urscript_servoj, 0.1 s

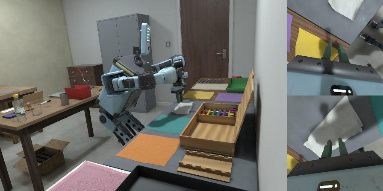R joints 133 25 -93 104 -88 86 -76, 504 -66 67, 9 4 -100, -43 -90 -7, 22. L joints 144 45 -97 122 -85 86 1, 467 175 112, 17 0 -98, -95 -25 -17, 22. Torso joints 279. Base. Camera 928 -1428 495, -46 85 -25, 89 45 -9
servoj([2.3207, 0.4451, -1.6199, 1.8195, -1.5272, 1.4983, -1.3213]) # right
rq_move(205) # right
servoj([2.5204, 0.7838, -1.6924, 2.1272, -1.4758, 1.5077, 0.0111]) # left
rq_move(204) # left
set_torso([0.279])
set_base([0.000, 0.000, 0.0000])

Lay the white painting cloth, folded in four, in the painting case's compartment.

servoj([2.3096, 0.4060, -1.6147, 1.7567, -1.5044, 1.5205, -1.4863]) # right
servoj([2.5202, 0.7971, -1.6831, 2.0718, -1.4236, 1.5354, -0.0580]) # left
